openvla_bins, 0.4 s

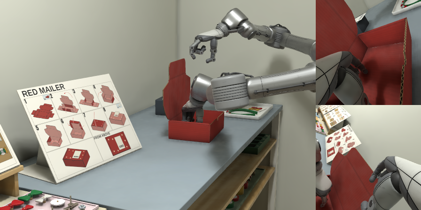R 178 -187 1883, -27 95 14, -92 -21 -32, 30, tips 14 18 123, 16 83 124, 6 47 80, -11 44 71. L 146 104 1814, 1 98 22, 35 20 -92, 58, tips 10 0 134, 16 -102 135, 7 -47 80, -11 -43 71. Camera 1259, 0 -98 -21

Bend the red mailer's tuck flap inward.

91 109 106 123 183 164 75 128 128 128 128 128 128 128 128 128 128 128 128 128 129 128 128 128 128 142 128 128 128 128 128 128 128 128 128 128 128 128
